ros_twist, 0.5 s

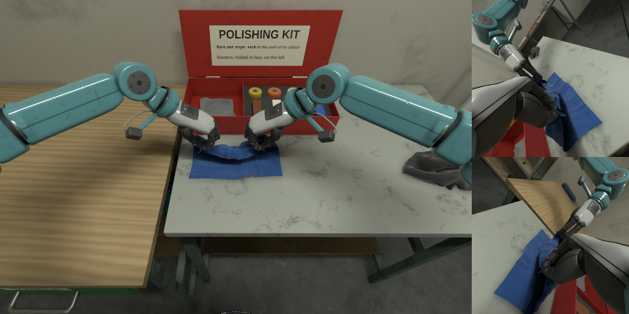R 534 -66 909, 15 0 -99, 5 100 1, 0, tips 16 45 122, 21 53 123, 4 54 124. L 534 86 910, 15 0 -99, 0 100 0, 0, tips 15 -43 122, 21 -56 125, 5 -55 124. Base. Head 0 52. Camera 145 0 1353, 62 0 -78, 0 -100 0

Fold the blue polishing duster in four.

right_twist: {linear: {x: 0.053, y: -0.011, z: 0.032}, angular: {x: 0.00, y: -0.13, z: 0.04}}
right_gripper: {position: 0.000}
right_thumb: {thumb_x: 0.000, thumb_y: 0.000, thumb_z: 0.000}
right_index: {index_x: 0.000, index_y: 0.000, index_z: 0.000}
right_middle: {middle_x: 0.000, middle_y: 0.000, middle_z: 0.000}
left_twist: {linear: {x: 0.053, y: -0.003, z: 0.032}, angular: {x: 0.00, y: -0.12, z: 0.00}}
left_gripper: {position: 0.000}
left_thumb: {thumb_x: 0.000, thumb_y: 0.000, thumb_z: 0.000}
left_index: {index_x: 0.000, index_y: 0.000, index_z: 0.000}
left_middle: {middle_x: 0.000, middle_y: 0.000, middle_z: 0.000}
cmd_vel: {linear: {x: 0.000, y: 0.000}, angular: {z: 0.000}}
head: {pan: 0.00, tilt: 0.00}
